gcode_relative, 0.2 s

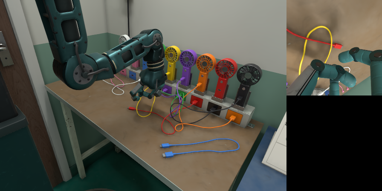R 338 7 58, -17 40 -90, -34 83 43, 26, tips 0 28 108, 15 9 136, -15 9 136. Base. Camera -111 -419 439, 64 58 -50, 68 -73 1

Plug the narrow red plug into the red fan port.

G91 G1 X-2.0 Y3.5 Z-5.0 A-0.1 B0.0 C0.6 S26.0
